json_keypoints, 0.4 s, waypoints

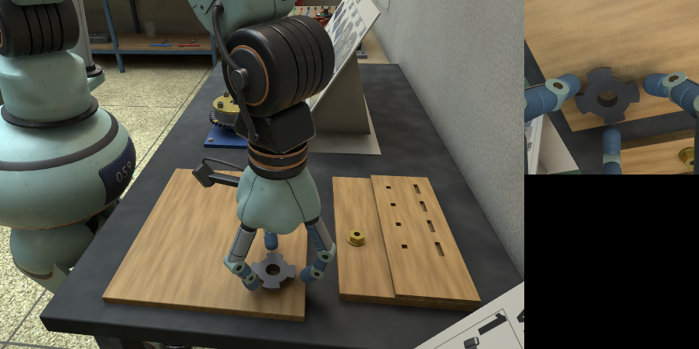R 416 -296 894, -1 0 -100, 71 71 -1, 61, tips 0 -39 147, 34 20 147, -33 19 147. Base. Camera 443 -610 1246, -11 82 -57, 99 11 -3
{"arm": {"points": [417.7, -296.7, 1014.0, 387.6, -325.0, 894.2, 445.2, -267.6, 893.8], "thumb": [0.0, -38.5, 146.8], "index": [33.7, 19.6, 146.6], "middle": [-33.3, 19.4, 146.5]}, "base": [0.0, 0.0, 0.000]}

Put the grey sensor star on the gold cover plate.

{"arm": {"points": [417.8, -295.5, 1010.0, 397.1, -314.4, 890.2, 435.9, -276.1, 889.8], "thumb": [0.0, -28.4, 146.9], "index": [25.7, 15.4, 146.6], "middle": [-26.3, 15.2, 146.5]}, "base": [-0.6, 0.2, 0.000]}
